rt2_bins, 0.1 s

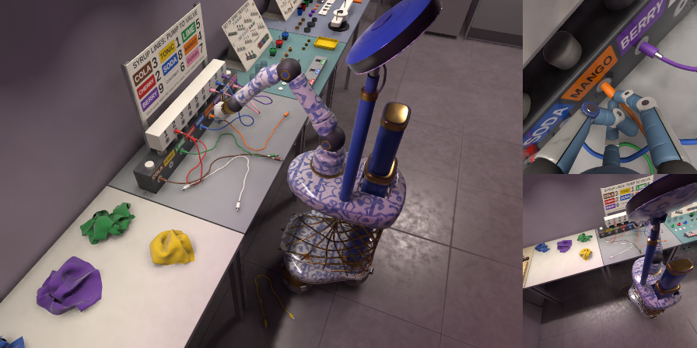R 686 -94 923, 66 -31 -69, -75 -27 -60, 22, tips 0 28 103, 6 12 148, -10 12 147. Base. Camera -143 1226 2169, 27 -62 -74, -92 -39 -1

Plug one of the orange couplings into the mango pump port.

0 128 128 128 128 128 128 205 128 128 128 135 130 129 124 128 129 128 128 128
